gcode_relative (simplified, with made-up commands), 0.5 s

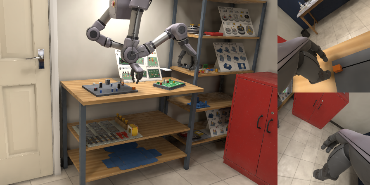R 313 -287 283, -21 -5 -98, 98 0 -21, 60, tips 15 9 125, 24 84 126, 5 84 125, -14 85 122, -36 84 110. L 140 182 76, 0 0 -100, -52 85 0, 13, tips 15 -27 124, 22 -66 125, 5 -43 74, -11 -40 66, -27 -38 59. Base. Camera -387 -1779 564, 26 93 -27, 96 -26 6

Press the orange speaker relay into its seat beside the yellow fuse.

T1 G91 G1 X0.0 Y0.0 Z0.0 A0.0 B0.0 C0.0 S60.2
T2 G91 G1 X-11.2 Y-4.8 Z-33.6 A-0.2 B-0.1 C1.5 S12.8
